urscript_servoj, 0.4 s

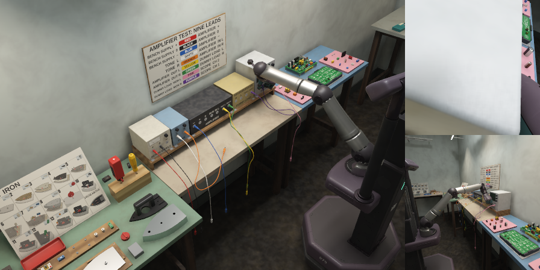R joints -10 47 3 36 -37 91 109, 722 15 902, 28 7 -96, -6 -99 -9, 0, tips 19 36 105, 19 55 108, 7 45 63, -10 43 56, -22 42 51. Torso joints 416. Base. Camera -464 1393 2113, 60 -46 -65, -65 -76 -6
servoj([-0.1695, 0.8263, 0.0574, 0.6327, -0.6487, 1.5868, 1.8959])
rq_move(255)
set_thumb([0.019, 0.036, 0.105])
set_index([0.019, 0.055, 0.108])
set_middle([0.007, 0.045, 0.063])
set_ring([-0.010, 0.043, 0.056])
set_little([-0.022, 0.042, 0.051])
set_torso([0.416])
set_base([0.000, 0.000, 0.0000])

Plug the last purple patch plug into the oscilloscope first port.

servoj([-0.1728, 0.8511, 0.0560, 0.5891, -0.6490, 1.6031, 1.8838])
set_thumb([0.022, 0.055, 0.094])
set_index([0.023, 0.036, 0.094])
set_middle([0.007, 0.044, 0.063])
set_little([-0.021, 0.041, 0.051])
set_base([0.000, 0.000, -0.0002])
